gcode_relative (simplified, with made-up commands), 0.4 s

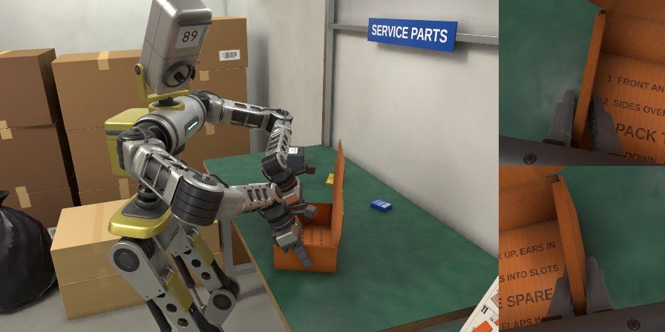R 459 -166 832, 49 3 -87, 7 -100 0, 9. L 442 74 836, 49 13 -86, 7 -99 -11, 17. Base. Camera 521 -1092 1469, -20 91 -37, 98 20 -4

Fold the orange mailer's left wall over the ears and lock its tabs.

T1 G91 G1 X0.0 Y0.0 Z0.0 A0.0 B0.0 C0.0 S0.0
T2 G91 G1 X-0.3 Y-0.2 Z-12.8 A0.4 B0.1 C-0.3 S26.8
